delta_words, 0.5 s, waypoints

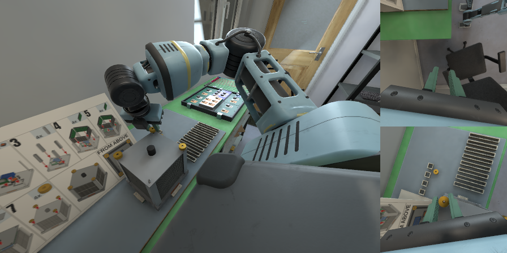R -139 294 366, 4 91 42, 100 0 -9, 24. L -395 194 -276, 0 100 0, 65 0 -76, 26. Base. Head -55 38. Camera 1277, 0 62 79, 100 0 0

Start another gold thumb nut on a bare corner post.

R down 3 open 22 L right 0 tipleft 1
